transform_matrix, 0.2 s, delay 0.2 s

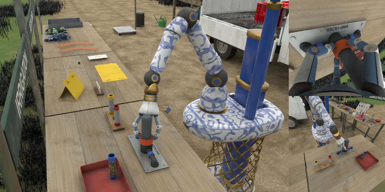R 477 157 69, 21 41 -89, 44 77 46, 48, tips 0 -15 147, 35 20 147, -35 19 147. Base. Camera 764 1032 743, -26 -85 -46, -95 30 0
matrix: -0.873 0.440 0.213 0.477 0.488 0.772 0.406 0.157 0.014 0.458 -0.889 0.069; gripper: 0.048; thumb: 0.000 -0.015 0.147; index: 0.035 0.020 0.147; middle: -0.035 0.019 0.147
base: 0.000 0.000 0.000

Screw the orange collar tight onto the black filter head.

matrix: -0.534 0.754 0.382 0.469 0.845 0.474 0.246 0.166 0.005 0.454 -0.891 0.069; gripper: 0.032; thumb: 0.000 -0.007 0.145; index: 0.030 0.018 0.146; middle: -0.027 0.020 0.147
